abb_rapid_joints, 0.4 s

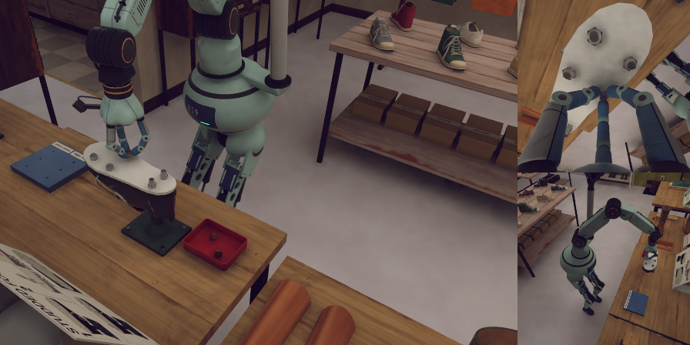R joints -22 30 90 -4 53 -168, 492 202 978, 0 0 -100, -98 -21 0, 13, tips 0 -15 146, 12 6 146, -14 7 145. Torso joints 282. Base. Camera 946 927 1561, -64 -47 -61, -63 77 6
MoveAbsJ [-22.1,29.8,90.1,-3.6,53.3,-167.9], vmax, fine, tool0;
g_MoveTo 13.4;
Set_thumb [0.0,-14.6,146.1];
Set_index [12.5,6.4,146.3];
Set_middle [-13.8,7.0,144.7];
Set_torso [282.4];
Set_base [0.0,0.0,0.0];

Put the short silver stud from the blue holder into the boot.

MoveAbsJ [-22.1,30.2,90.2,-3.6,52.8,-167.9], vmax, fine, tool0;
g_MoveTo 0.4;
Set_thumb [0.0,-9.0,143.9];
Set_index [7.3,2.8,144.0];
Set_middle [-10.6,4.9,143.5];
Set_base [0.1,0.1,0.0];
